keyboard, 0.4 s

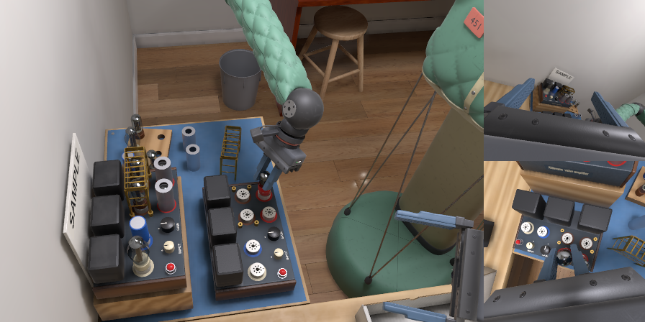R 89 868 636, -34 90 -26, -59 1 81, 26. L 232 542 271, -96 12 26, 20 -41 89, 110. Base. Camera 1061, 3 78 62, 100 -4 0

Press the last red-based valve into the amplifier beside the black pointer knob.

R> d15 f41 s11 q3 j1 x11 L> a1 w1
